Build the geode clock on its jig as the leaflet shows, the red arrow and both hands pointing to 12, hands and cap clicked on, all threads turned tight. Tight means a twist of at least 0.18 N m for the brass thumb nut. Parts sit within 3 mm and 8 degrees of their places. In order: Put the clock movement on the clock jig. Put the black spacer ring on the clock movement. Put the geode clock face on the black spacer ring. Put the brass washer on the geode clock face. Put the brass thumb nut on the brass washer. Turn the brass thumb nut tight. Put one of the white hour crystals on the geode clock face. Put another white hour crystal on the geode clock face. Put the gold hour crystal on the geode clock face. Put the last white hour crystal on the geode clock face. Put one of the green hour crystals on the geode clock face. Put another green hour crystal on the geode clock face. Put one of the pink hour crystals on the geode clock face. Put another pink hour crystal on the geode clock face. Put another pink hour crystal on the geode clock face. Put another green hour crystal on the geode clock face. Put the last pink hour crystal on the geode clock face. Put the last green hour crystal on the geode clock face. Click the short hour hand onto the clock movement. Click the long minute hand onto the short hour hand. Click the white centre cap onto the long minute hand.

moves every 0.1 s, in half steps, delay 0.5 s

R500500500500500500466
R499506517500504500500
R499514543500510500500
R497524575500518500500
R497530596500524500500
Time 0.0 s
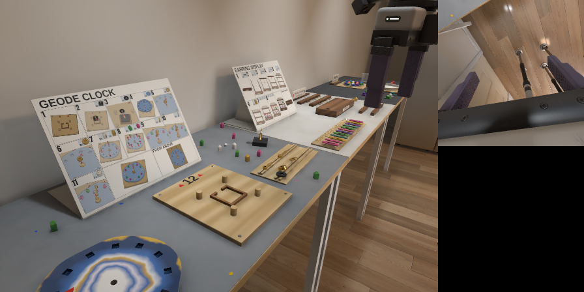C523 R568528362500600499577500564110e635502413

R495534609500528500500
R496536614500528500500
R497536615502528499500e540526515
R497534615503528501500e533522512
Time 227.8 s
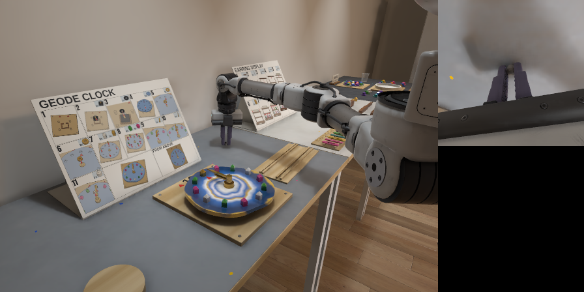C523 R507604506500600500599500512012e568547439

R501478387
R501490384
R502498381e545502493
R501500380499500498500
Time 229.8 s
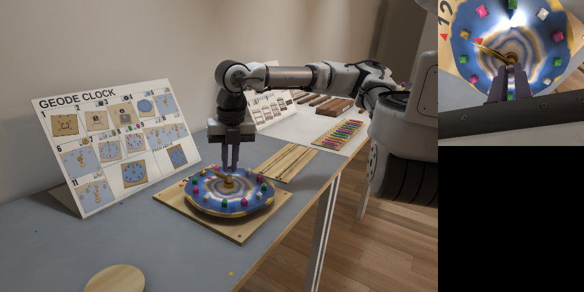C523 R508585412500600500599500512012e595531435

R500510500
R500512500
R500512500
hold
hold
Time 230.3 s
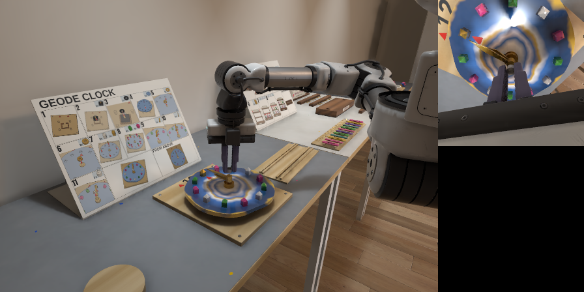C523 R507586412500600500599500512012e595532435

hold
hold
hold
hold
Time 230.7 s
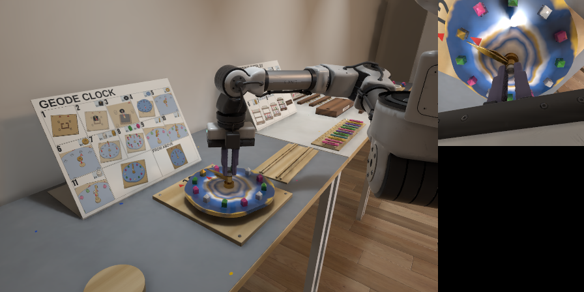C523 R507588412500600500599500512012e595533436

hold
hold
R500504500
R500508500
R500510500
R500514500
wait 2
R500506500
R500500500
hold
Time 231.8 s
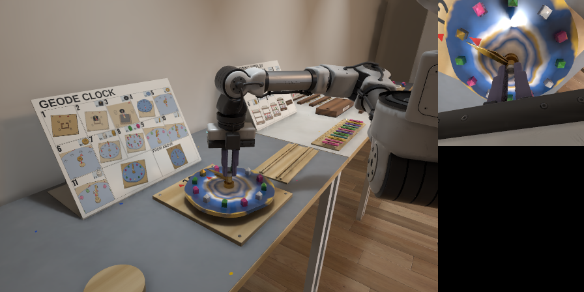C523 R508588412500600500599500512012e595533436

hold
R500498500
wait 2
R500498500500500500512
hold
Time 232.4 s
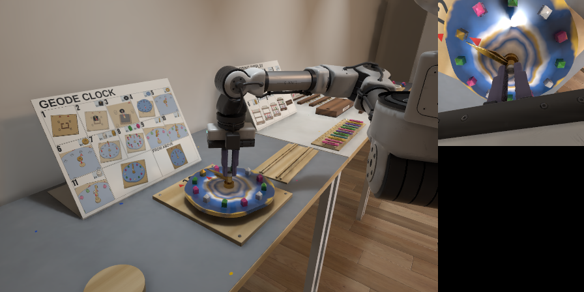C523 R508588412500600500599500512012e595533436

hold
hold
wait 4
R500470500
R506438501500500500536
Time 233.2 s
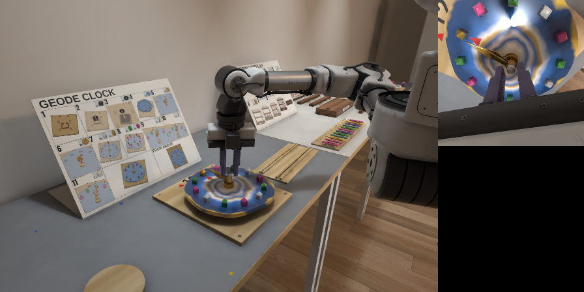C523 R508588412500600500599500512024e595533436

R525416506
R550414512
R576432521
R597454527e604482455
R608468530e616480440
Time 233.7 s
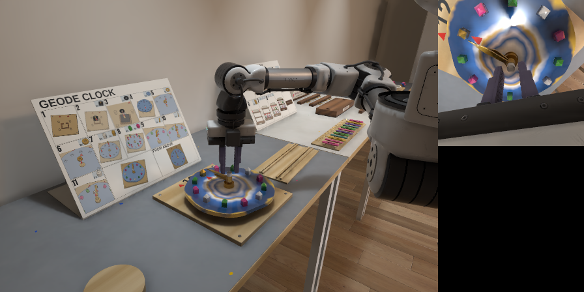C523 R508584412500600500599500512024e595532435

R609472529e612484433
R607474528e605482423
R602476528e592488424
R583478524e568498439
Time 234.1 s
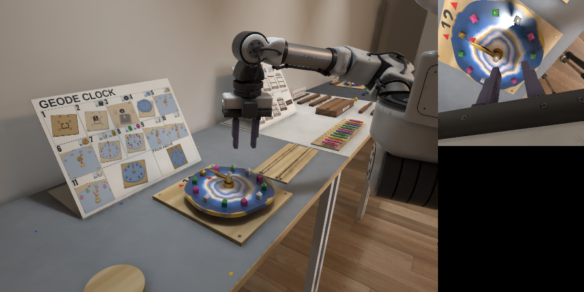C523 R519569415500600500599500512041e604526431

R559484515e545498455
R530494507e523490472
R511498503
hold
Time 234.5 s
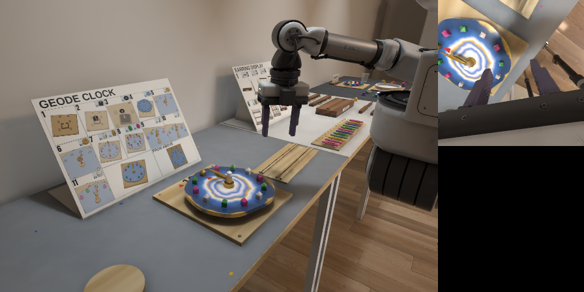C523 R540563421499600500599501512060e627523418

hold
hold
hold
hold
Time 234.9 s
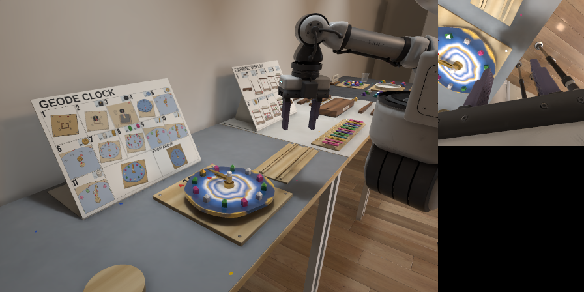C523 R551561424499600500599501512060e638522408

hold
hold
hold
hold
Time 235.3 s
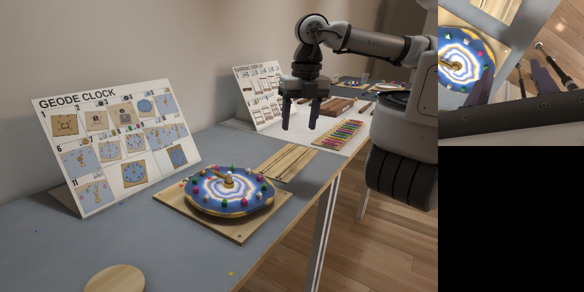C523 R551561424500600500599500512060e638521407

hold
hold
hold
hold
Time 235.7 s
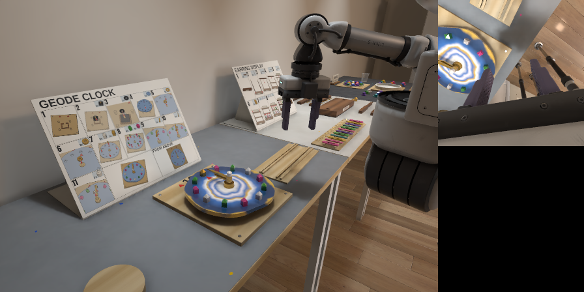C523 R551561424500600500599500512060e638521407

done
